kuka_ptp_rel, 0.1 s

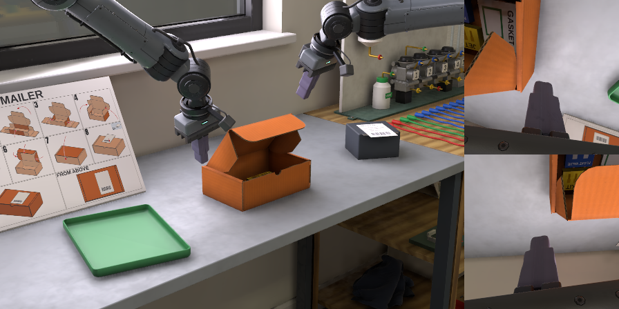R joints -5 41 -48 125 -6 -68 44, 333 -127 230, 45 12 -88, -36 93 -5, 0. L joints 44 50 -110 111 -13 -45 127, 292 169 125, 29 -18 -94, -17 96 -24, 0. Torso joints 763. Base. Camera -1128 787 659, 85 -42 -32, -44 -90 -1

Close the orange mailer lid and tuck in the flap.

R: PTP_REL {A1 6.53, A2 0.77, A3 -8.27, A4 0.12, A5 3.63, A6 -2.23, A7 -4.68}
R: GRIP(40.0)
L: PTP_REL {A1 0.08, A2 -0.05, A3 0.15, A4 -0.24, A5 -0.54, A6 0.34, A7 0.37}
L: GRIP(0.5)
